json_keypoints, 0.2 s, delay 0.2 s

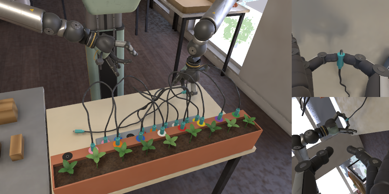R 397 -10 235, 25 86 -44, -38 -33 -86, 27, tips 0 -24 145, 23 101 131, 0 21 146, -23 101 131. L 473 240 52, 0 0 -100, 100 2 0, 6, tips 0 14 128, 23 -89 140, 0 -10 130, -23 -84 143. Base. Camera 1162 -278 711, -70 32 -64, 36 93 7
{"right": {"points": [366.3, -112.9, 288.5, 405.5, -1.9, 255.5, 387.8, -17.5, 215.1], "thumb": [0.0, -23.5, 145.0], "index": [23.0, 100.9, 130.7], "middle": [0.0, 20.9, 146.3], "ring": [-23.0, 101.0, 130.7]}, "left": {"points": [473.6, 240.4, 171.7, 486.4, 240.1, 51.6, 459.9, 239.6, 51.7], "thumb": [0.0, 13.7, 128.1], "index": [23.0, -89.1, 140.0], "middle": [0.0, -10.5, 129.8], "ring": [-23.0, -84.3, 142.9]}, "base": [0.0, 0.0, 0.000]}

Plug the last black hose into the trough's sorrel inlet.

{"right": {"points": [360.1, -86.0, 280.5, 399.4, 25.1, 247.7, 381.6, 9.5, 207.1], "thumb": [0.0, -23.4, 145.1], "index": [23.0, 103.0, 128.7], "middle": [0.0, 21.3, 146.4], "ring": [-23.0, 102.9, 128.8]}, "left": {"points": [446.4, 220.0, 190.7, 446.3, 203.2, 71.5, 426.7, 207.3, 72.6], "thumb": [0.0, -3.3, 117.3], "index": [23.0, -89.2, 140.0], "middle": [0.0, 16.6, 109.7], "ring": [-23.0, -88.0, 139.9]}, "base": [0.0, -0.1, 0.000]}
